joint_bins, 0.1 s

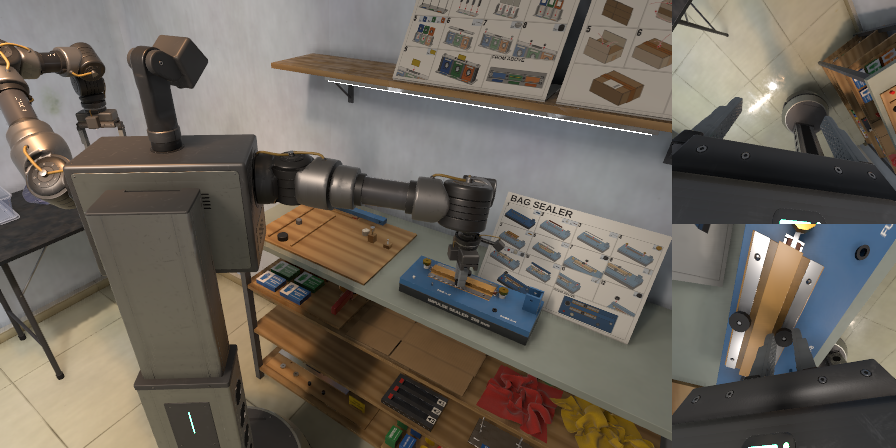R joints 91 113 -108 94 -73 -2 163, 148 -718 83, 0 0 -100, -100 5 0, 23. L joints 136 37 -134 93 -75 34 136, 534 380 358, 0 0 -100, 0 -100 0, 110. Torso joints 806. Base. Camera -819 -331 864, 86 -2 -52, -3 -100 -1

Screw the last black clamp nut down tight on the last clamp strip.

128 127 128 127 128 128 128 89 128 128 128 128 128 128 128 255 128 128 128 128
